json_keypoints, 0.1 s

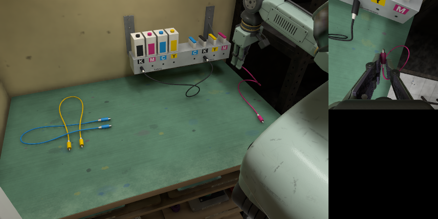R 644 -417 149, 17 -11 -98, -5 -99 11, 12. Base. Camera 128 339 628, 61 -47 -63, -61 -79 0
{"arm": {"points": [623.3, -403.4, 266.3, 644.9, -401.5, 147.2, 643.3, -432.9, 150.6]}, "base": [0.0, 0.0, 0.000]}

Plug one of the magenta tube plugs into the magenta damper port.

{"arm": {"points": [655.4, -421.6, 263.5, 675.1, -418.2, 144.8, 669.8, -437.6, 145.0]}, "base": [-0.1, 0.0, 0.000]}
